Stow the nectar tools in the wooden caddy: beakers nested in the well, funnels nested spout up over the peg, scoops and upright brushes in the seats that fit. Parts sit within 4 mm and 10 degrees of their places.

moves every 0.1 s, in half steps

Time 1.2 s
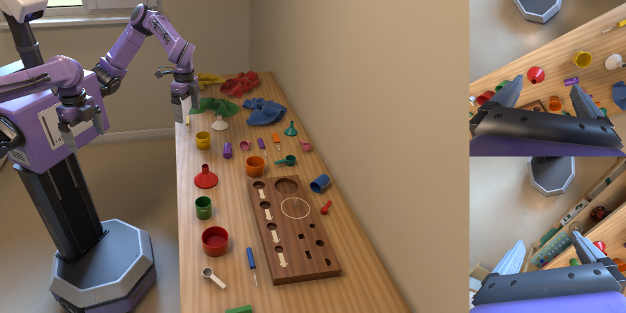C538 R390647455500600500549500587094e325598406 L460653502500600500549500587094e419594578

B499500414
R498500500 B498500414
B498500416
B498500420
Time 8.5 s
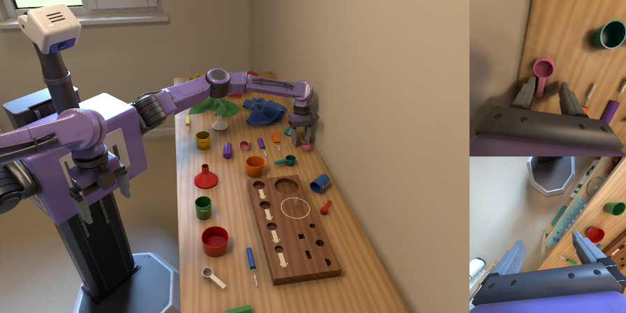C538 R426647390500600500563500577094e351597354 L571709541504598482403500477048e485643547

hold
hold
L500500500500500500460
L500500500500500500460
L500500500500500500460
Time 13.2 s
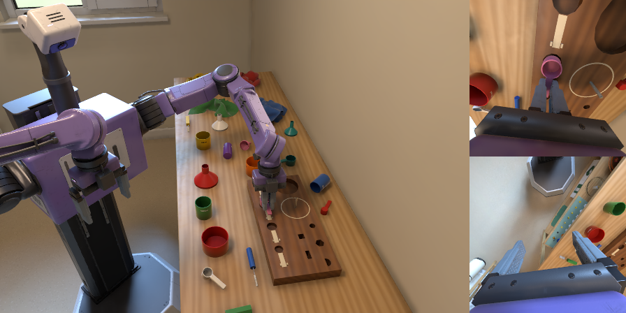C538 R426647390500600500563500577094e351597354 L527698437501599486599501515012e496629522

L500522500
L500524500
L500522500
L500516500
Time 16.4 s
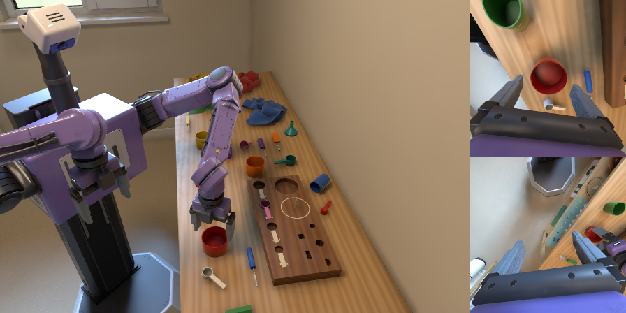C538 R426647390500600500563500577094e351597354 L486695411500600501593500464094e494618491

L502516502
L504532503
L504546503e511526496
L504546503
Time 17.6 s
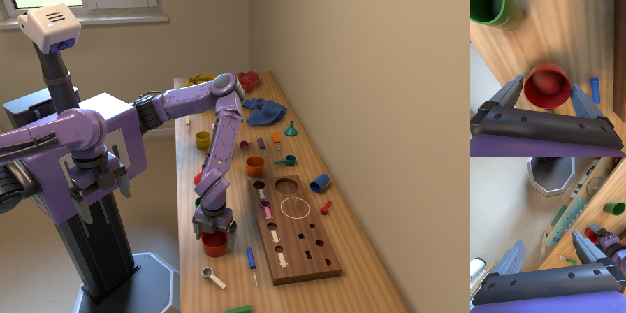C538 R426647390500600500563500577094e351597354 L487706411500600500593500464093e496623490

L500500500500500500460
L500500500500500500460
L500500500500500500490
L500500500500500500490
L500500500500500500490
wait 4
L507474507500498500500
L519450519500496500500
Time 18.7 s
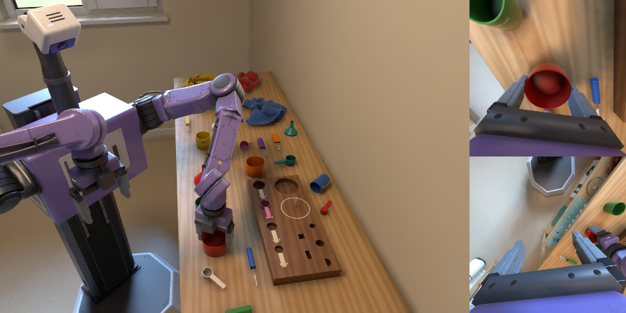C538 R426647390500600500563500577094e351597354 L487705411500600501593500464079e496623490

L544432542500490500500
L565434563500484500500e499486581
L582440580500478500500e499494593
L591448590502476500500e497500595
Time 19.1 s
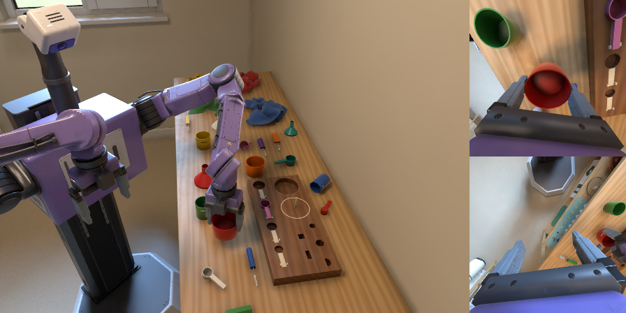C538 R426647390500600500563500577094e351598354 L496694420500600500596500471079e496620502

L594456592502476500500e496508590
L596462593502476500500
L598472593502476500500
L600482595502476500500
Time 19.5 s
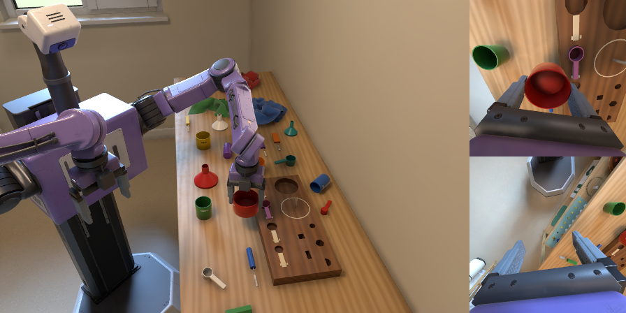C538 R426647390500600500563500577094e351597354 L512687435500600500599500485079e495621517

L600494597502476500500
L602500597500476500500e490528559
L600508597500474498500e494534550
L600512597502474498500e493534545
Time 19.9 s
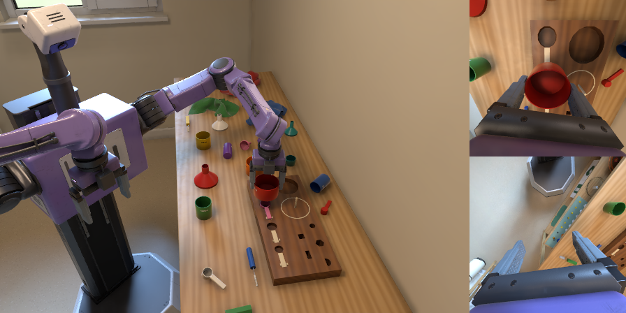C538 R426647390500600500563500577094e351598354 L529687451499600500600501499079e493625527

L594520592502476498500
L588528585502478500500
L570538568500484500500
L549540548500488498500
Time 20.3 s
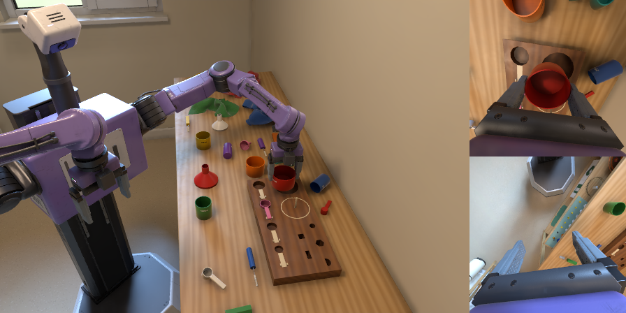C538 R426647390500600500563500577094e351598354 L543691466499600500599501512079e492630532

L528530527
hold
hold
hold
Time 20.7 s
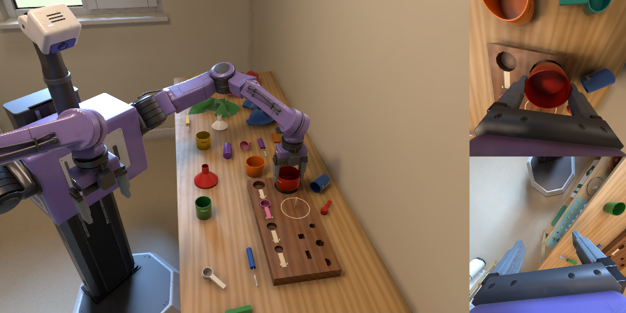C538 R426647390500600500563500577094e351598354 L547695469500600500599500515079e492631532

hold
L498506502
L496512501498500502500
L496518501
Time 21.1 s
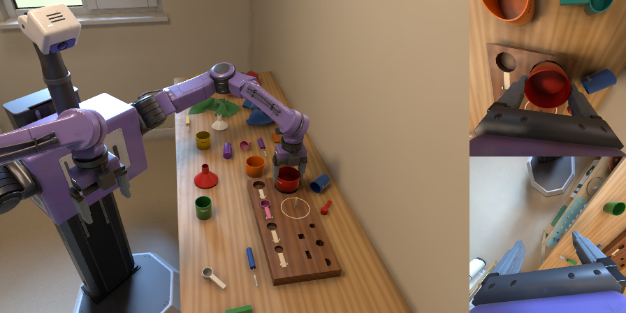C538 R426647390500600500563500577094e351598354 L547696469500600500599500515079e492632533

L498520500
L500526500
L500530500
L500526500
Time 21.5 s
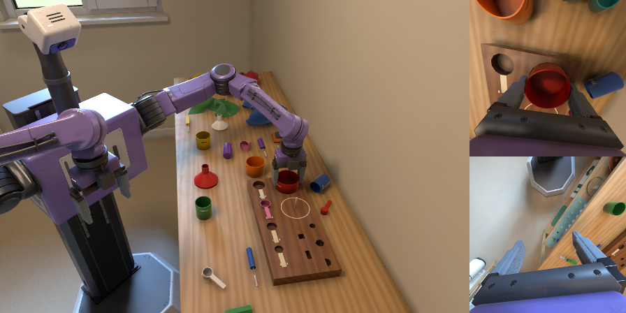C538 R426647390500600500563500577094e351598354 L547700469499600499599501515079e493633533

L498518500
L500508500
hold
L500500500
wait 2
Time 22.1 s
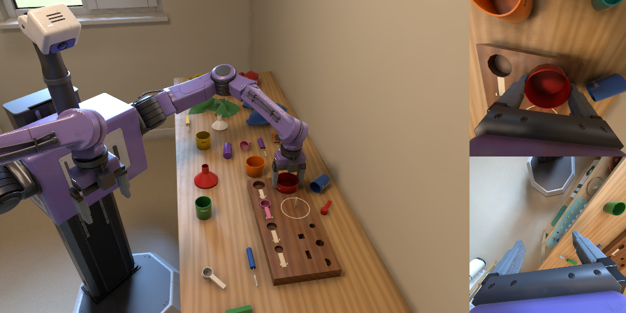C538 R426647390500600500563500577094e351598354 L547702469499600499599501515079e493633533

L500500500500500500514
hold
hold
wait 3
L499470504
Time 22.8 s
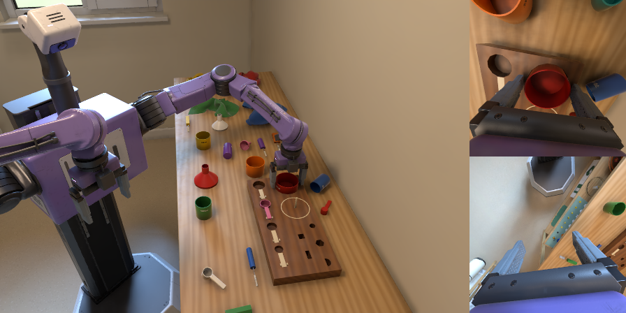C538 R426647390500600500563500577094e351598354 L547702469499600499599501515093e493633533

L500442512504500501460
L499424544516500501460
L497430581530502503460e490486515
L496454611542502505479e489494518
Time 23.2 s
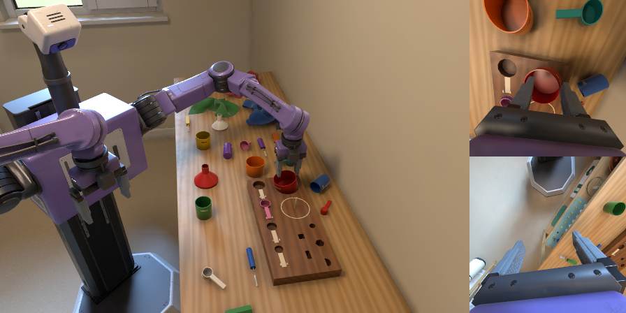C538 R426647390500600500563500577094e351597354 L547692475499600506599500514052e491631534

L500472628548504506500e489500520
L501490634550504506500
L500498636552504506500
L500506636552504506500
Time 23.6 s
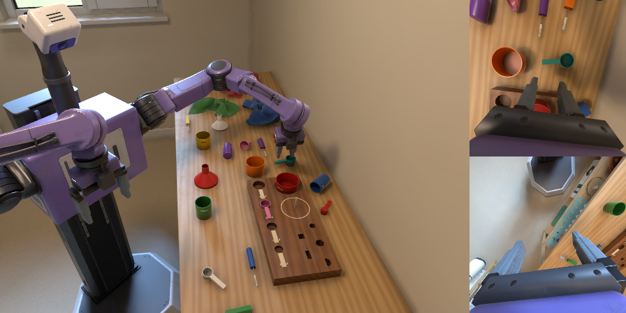C538 R426647390500600500563500577094e351597354 L547689497497595532599499512040e489631538

L498510635552504506500
L498518635552502506500
L500526636552502504500e490530525
L500530636552504504500e487538528
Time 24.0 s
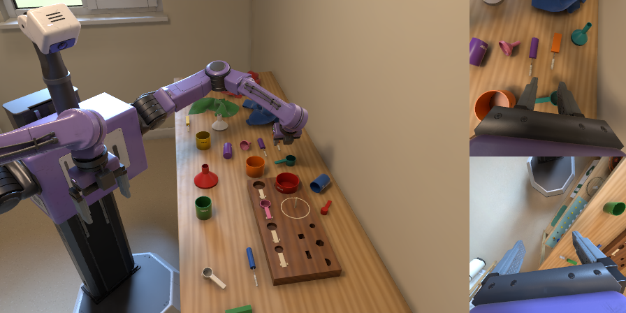C538 R426647390500600500563500577094e351597354 L546691519495581558599499510040e487634543

L501534634552504504500e488540526
L499532630550504506500e488540524
L499532621548504506500
L500526603540504504500
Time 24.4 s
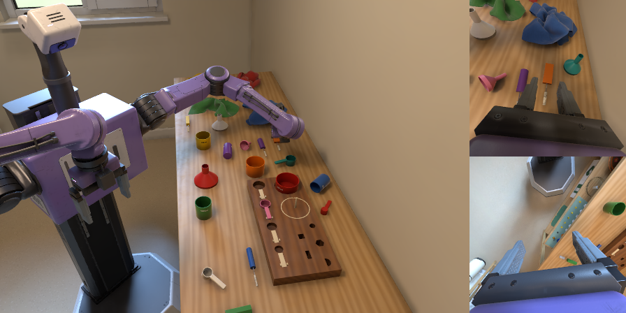C538 R426647390500600500563500577094e351597354 L547696541494562578600500508040e485641547

L499522581532502503500
L500512549520502501500
L498506524
hold
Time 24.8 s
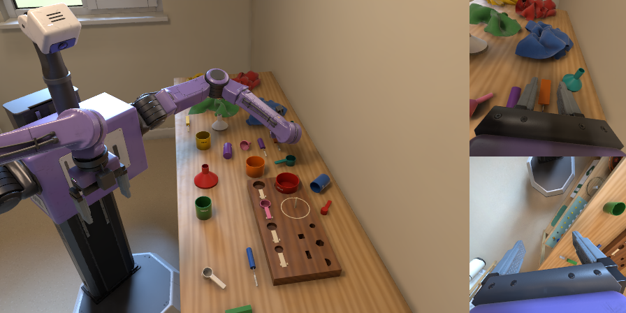C538 R426647390500600500563500577094e351597354 L547699551494550586600500507040e484644549

hold
hold
L500518500500498500500
L500532500
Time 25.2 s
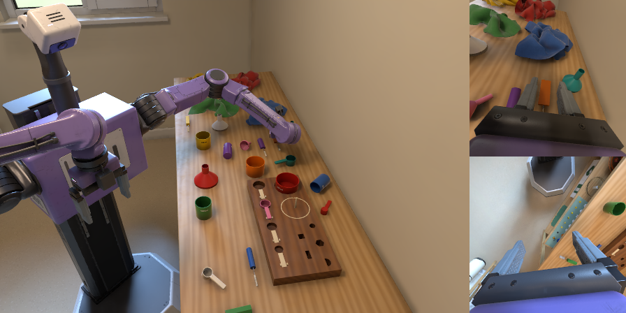C538 R426647390500600500563500577094e351597354 L546700552494550586600500507040e484644549

L500544500500496500500
L500544500
L500538500
L500530500
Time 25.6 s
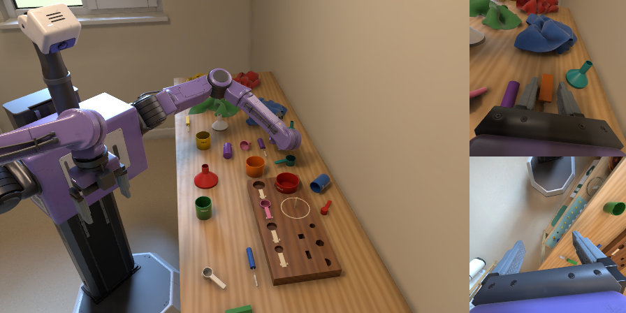C538 R426647390500600500563500577094e351597354 L546707552493550586600500508040e487643545

L500518500
hold
hold
hold
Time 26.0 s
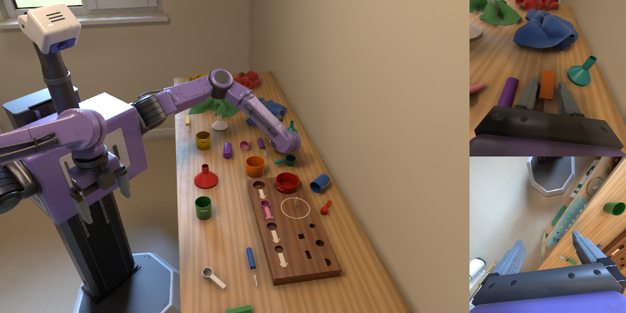C538 R426647390500600500563500577094e351597354 L547709552493550586600500508040e488643544

L500500498500500500460
hold
hold
hold
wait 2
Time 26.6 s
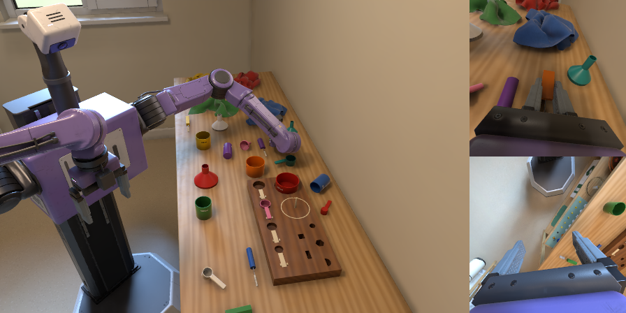C538 R426647390500600500563500577094e351597354 L547709551493550586600500508025e488642543

L499472492498498498500
L499442480495496495500
L499422443488486486500
L497424408481478477500
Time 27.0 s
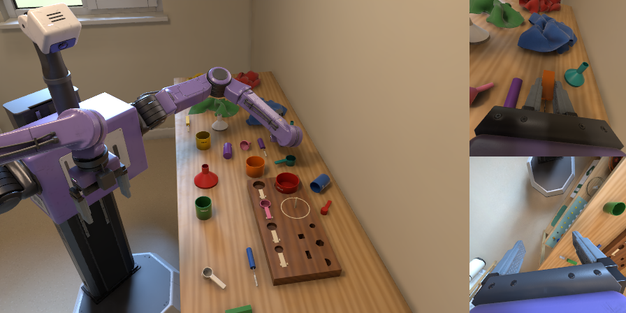C538 R426647390500600500563500577094e351597354 L547701546492554584599496512025e486641545

L498430376477470468500
L498438360473466465500
L500444352471464465500
L500446350469464465500
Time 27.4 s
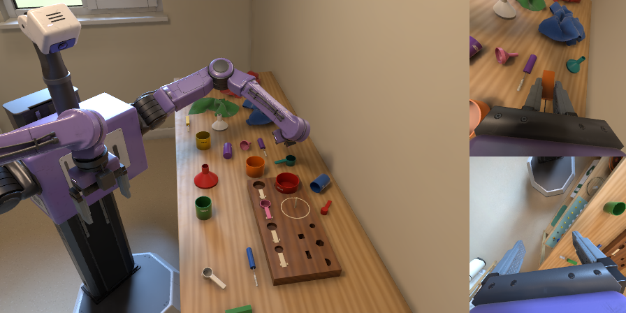C538 R426647390500600500563500577094e351597354 L547690524489568573593480532025e490629536

L500448350470464463500
L500448350470464463500
L500448348470464463500e502450436
L503450346470464463500e500458437
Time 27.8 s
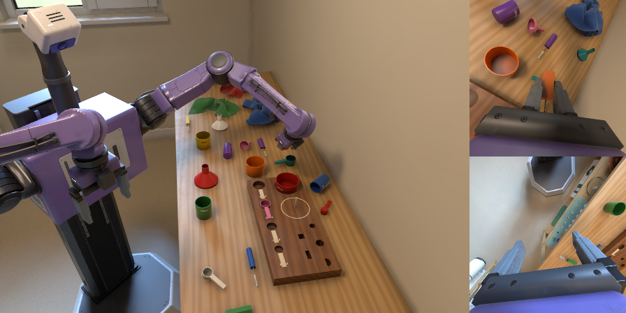C538 R426647390500600500563500577094e351597354 L547682499492581558578468554025e491618524

L503452346468464462500
L503456346468464462500
L503460342468464460500
L503466341468464460500e495474430
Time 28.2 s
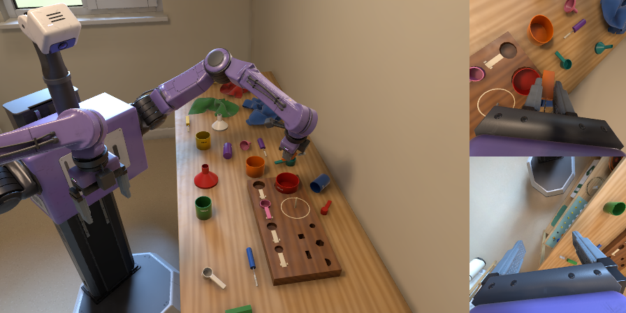C538 R426647390500600500563500577094e351597354 L547674473501591543557465574025e491612513

L506474339468464460500e495480428
L506480339466464460500e495486428
L508494339466464460500e494490424
L508506339466464460500e491494419
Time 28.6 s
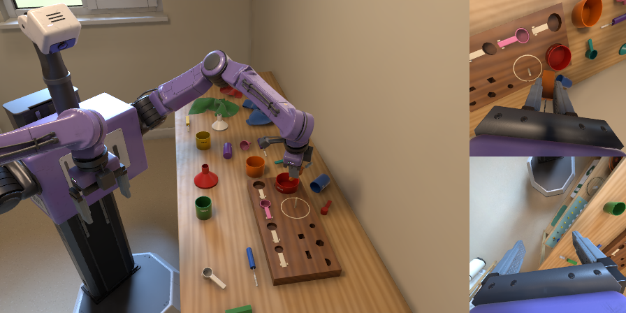C538 R426647390500600500563500577094e351597354 L548672447515595527532469590025e490609500

L507526343468464460500e493504416
L507540345468466460500
L506552347468466460500
L508556351468466460500
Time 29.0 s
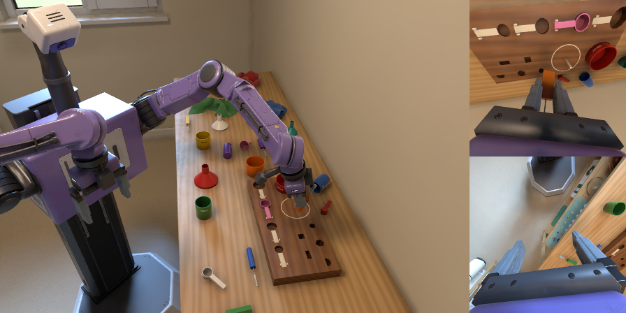C538 R426647390500600500563500577094e351597354 L550678421532594516506481598025e489610484

L507558357470468463500
L505558369471472465500e481544404
L503558395476478472500e482544422
L502554427483484481500
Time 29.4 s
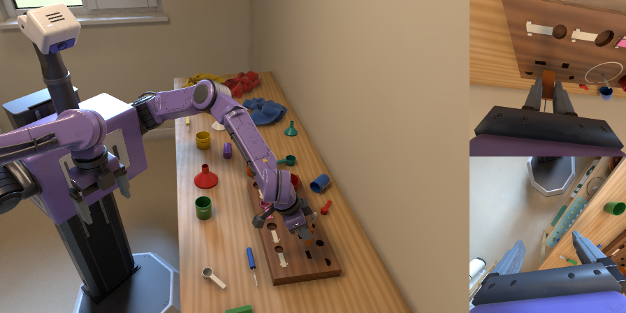C538 R426647390500600500563500577094e351597354 L551687401546588509488496599025e485617468

L502538460490492488500
hold
hold
hold
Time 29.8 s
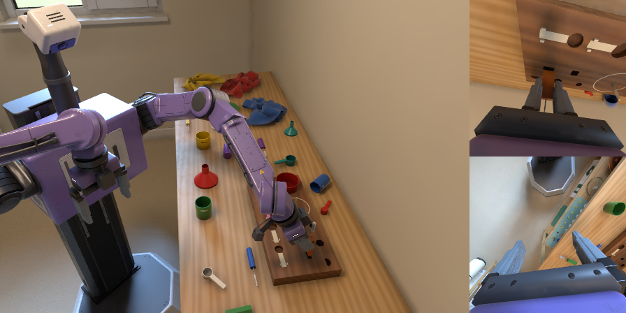C538 R426647390500600500563500577094e351597354 L551691397549587507486500599025e484620463

hold
L500508500
L502514500
L502520500
L502520500
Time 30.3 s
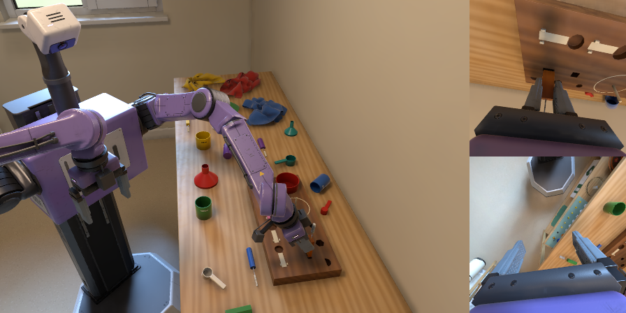C538 R426647390500600500563500577094e351597354 L551693397549587507486500599025e484620463

L500522500
L500524500
L498528500
L498528500
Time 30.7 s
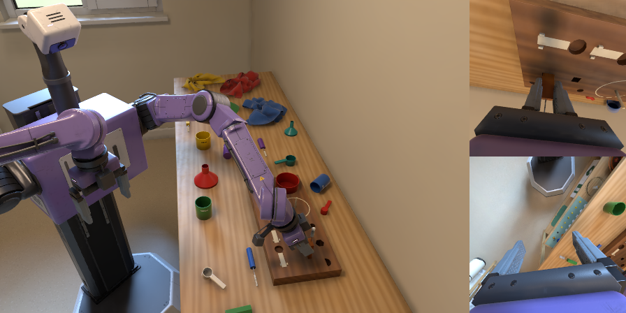C538 R426647390500600500563500577094e351597354 L551697397549587507486500599025e485622462

L498522500
L498514500
L498508500
hold
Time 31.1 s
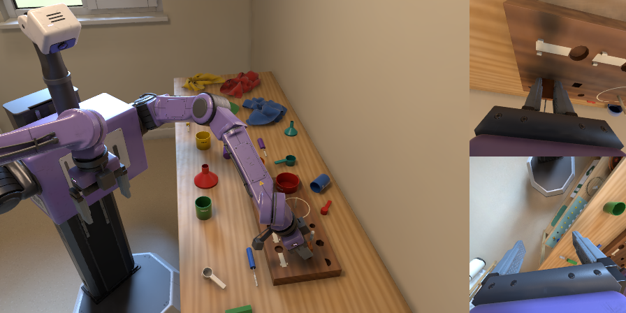C538 R426647390500600500563500577094e351597354 L551700397550586508485500599025e485623462

hold
hold
L498498500500500502514
hold
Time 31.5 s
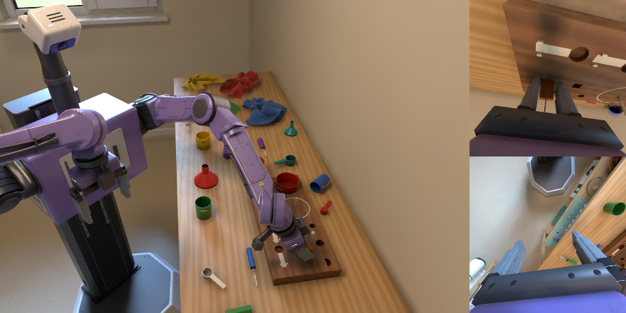C538 R426647390500600500563500577094e351597354 L551700397549587507486500599039e485623462

L500498500
hold
hold
hold
hold
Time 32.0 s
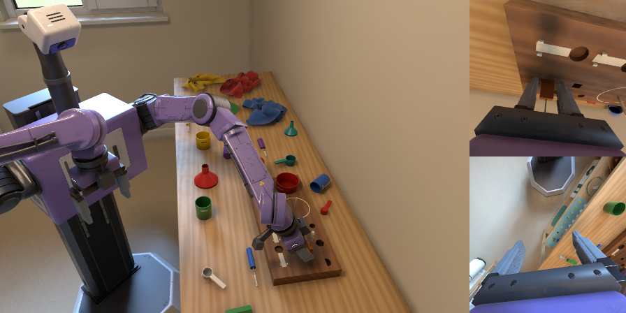C538 R426647390500600500563500577094e351597354 L551700397549587507486500599039e485624462

L500468500
L500434500e498474514
L500392502e493458519
L501372508500496500500e491456521
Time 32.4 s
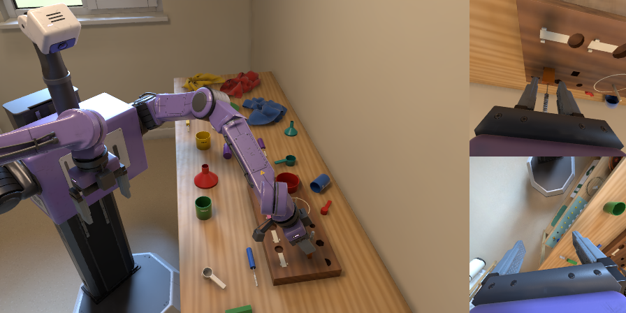C538 R426647390500600500563500577094e351597354 L551689397549587507486500599039e484620463

L517372533498484502500
L534394564497468504500
L551450597497454508500
L562502617496444510500
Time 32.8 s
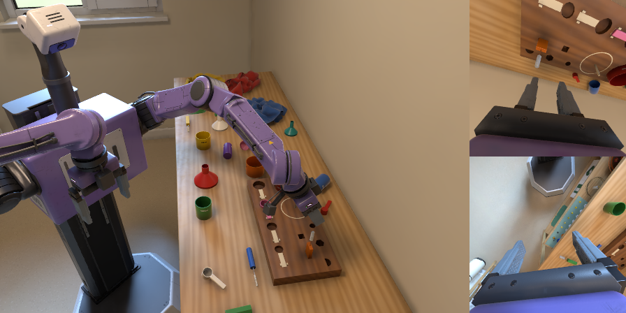C538 R426647390500600500563500577094e351598354 L557673408545588514468501595039e484614468

L567546626494440509500e535528532
L565566626495438507500e540540531
L563574624495440507500
L559578621497442508500
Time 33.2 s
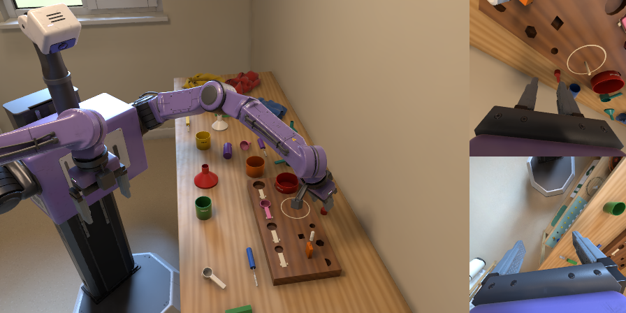C538 R426647390500600500563500577094e351597354 L568684429533591525437502577039e490620473

L557580612497446508500
L550580601497450506500
L539576575497462504500
L525566549498476502500
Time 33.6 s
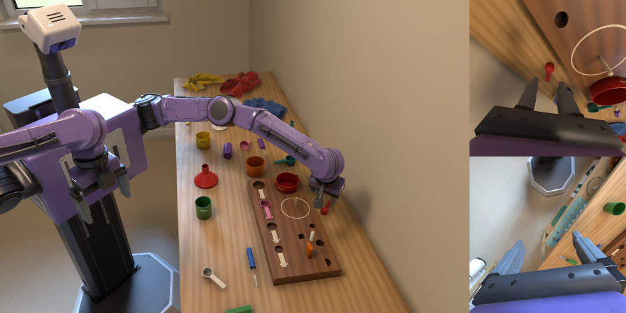C538 R427647390500600500563500577094e351597354 L576697445522592531418500557039e495632475

L512544524500488500500
hold
hold
hold
hold
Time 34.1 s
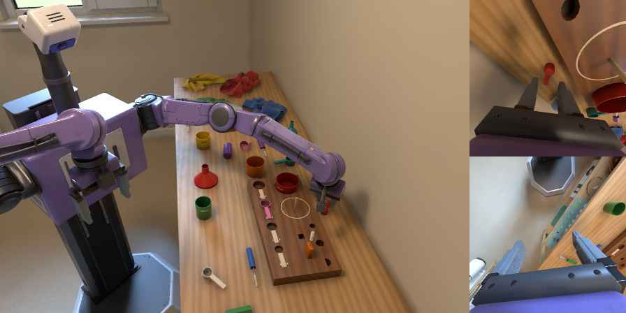C538 R426647390500600500563500577094e351597354 L577701447521592532416500554039e495637474

L500516500
L500532502
L500546502
L502546502
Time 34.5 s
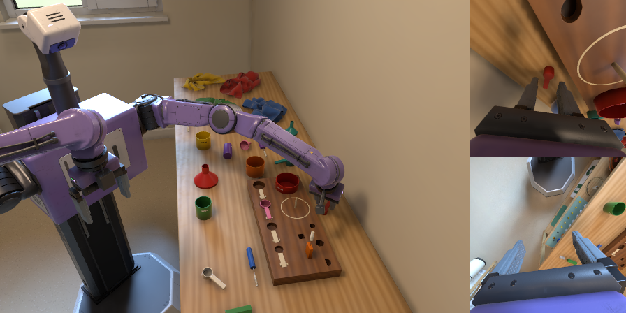C538 R426647390500600500563500577094e351597354 L577705448521592532416500554039e496638474

L502538500498498500500
L500528500
L500516498
L500510500
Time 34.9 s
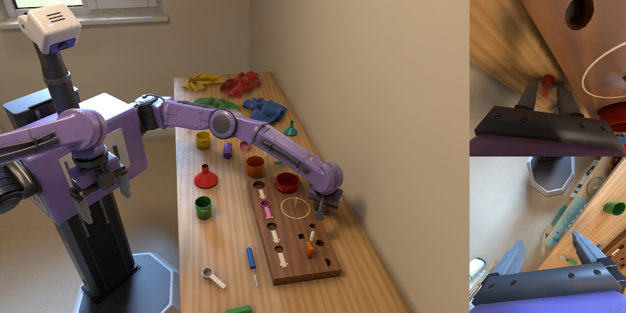C538 R426647390500600500563500577094e351597354 L577711448521593532416501554039e496642473

L500504500
hold
L500500500500500500461
hold
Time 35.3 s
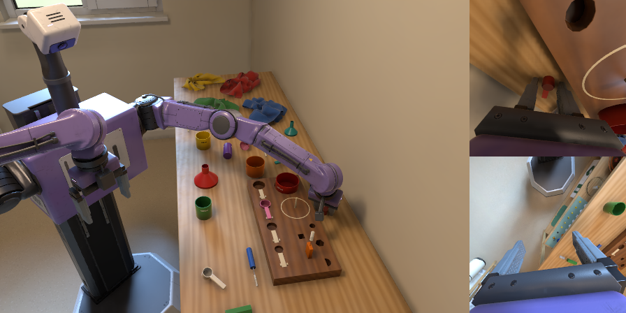C538 R426647390500600500563500577094e351597354 L577711448521593532416501554034e496642473

hold
hold
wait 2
L500474500
L500446500
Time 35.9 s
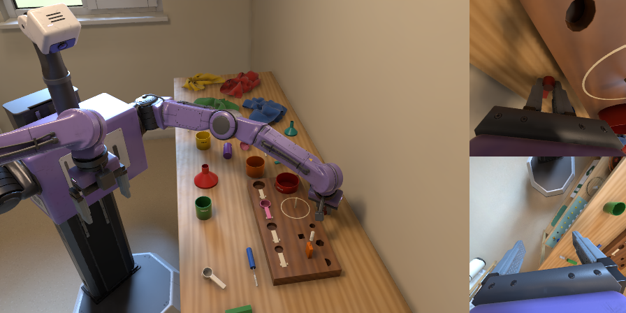C538 R426647390500600500563500577094e351597354 L577711448521593532416500554022e496642473

L500414500
L498402502
L498408502
L498426502
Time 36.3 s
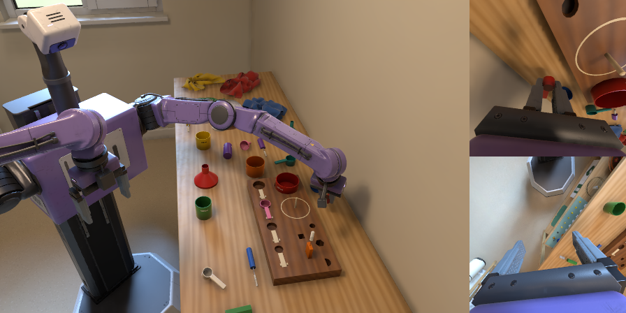C538 R426647390500600500563500577094e351597354 L577696447521593531416501554022e495634474

L500456500
hold
L500494500
hold
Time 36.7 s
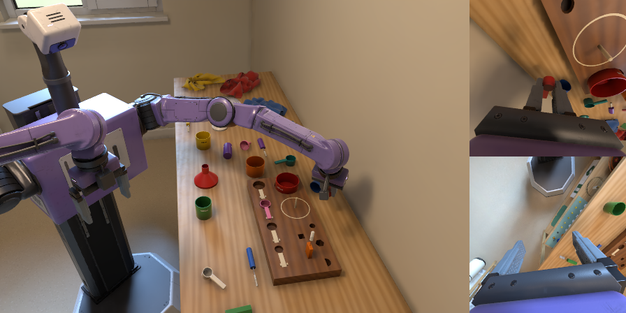C538 R426647390500600500563500577094e351597354 L577690447521593532416501554022e494632474

hold
B500500501
B500500508
B500500521
